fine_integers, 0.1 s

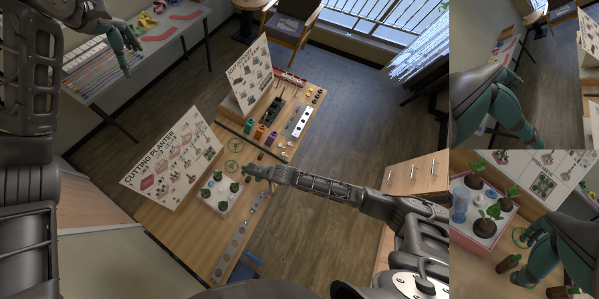R 385 -179 116, 0 -1 -100, 69 73 -1, 58, tips 15 10 125, 24 83 126, 6 83 125, -10 40 66. L 680 184 600, 0 0 -100, -98 18 0, 96, tips 15 12 123, 21 -106 124, 4 -106 125, -13 -107 122. Base. Head -10 66. Camera 219 -10 894, 40 -7 -91, -17 -99 0
38462,-17860,11566,11580,29196,-126,5807,1507,1007,12453,2409,8327,12561,602,8301,12517,-1000,4013,6598,67959,18442,60016,20107,-24081,-34,9600,1505,1200,12308,2110,-10567,12423,398,-10621,12530,-1255,-10690,12155,0,0,0,-1711,11511

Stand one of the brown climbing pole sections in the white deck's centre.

38483,-17747,9366,11587,29201,20,5060,1507,1407,12453,2409,7827,12561,602,7801,12517,-992,4065,6512,67987,18452,60033,20108,-24082,-35,9600,1503,1198,12309,2112,-10566,12423,398,-10620,12530,-1256,-10690,12154,-5,0,0,-1683,11497
